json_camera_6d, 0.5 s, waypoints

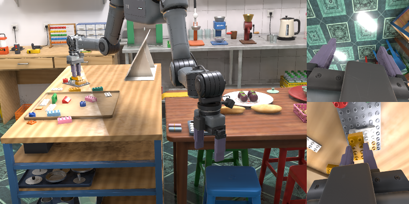R -474 -171 2499, 3 95 32, 65 -25 71, 25. L 167 146 1221, 3 95 31, -46 -26 85, 94. Base. Camera 1527, -3 -95 -31
{"right": {"position": [-0.474, -0.171, 2.499], "rotation": [-0.758, -0.188, 0.625, 0.652, -0.255, 0.714], "gripper": 0.025}, "left": {"position": [0.167, 0.146, 1.221], "rotation": [-0.886, 0.172, -0.431, -0.463, -0.265, 0.846], "gripper": 0.094}, "base": [0.000, 0.000, 0.000]}

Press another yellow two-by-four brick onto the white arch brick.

{"right": {"position": [-0.475, -0.163, 2.501], "rotation": [-0.758, -0.187, 0.625, 0.652, -0.263, 0.711], "gripper": 0.000}, "left": {"position": [0.167, 0.146, 1.221], "rotation": [-0.886, 0.172, -0.431, -0.463, -0.265, 0.846], "gripper": 0.094}, "base": [0.000, 0.000, 0.000]}
